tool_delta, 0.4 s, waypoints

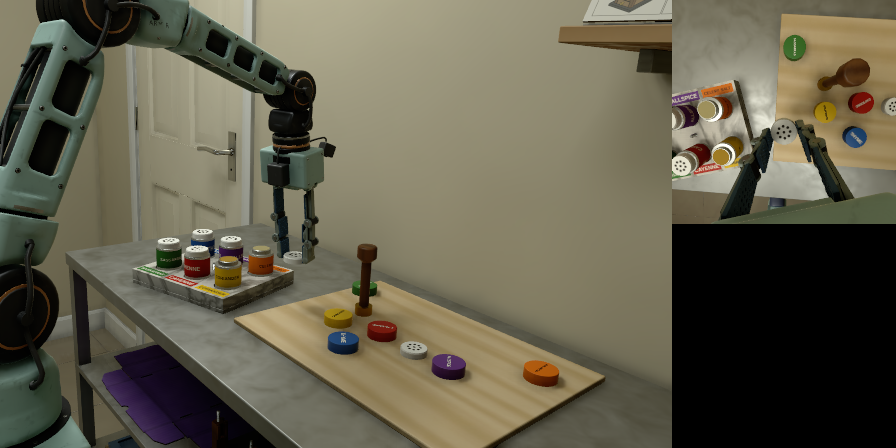R -57 321 1043, 6 99 9, 86 0 -52, 42. Base. Camera 450, 1 25 97, 100 -5 0

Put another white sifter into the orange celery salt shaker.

R542407494502500489486
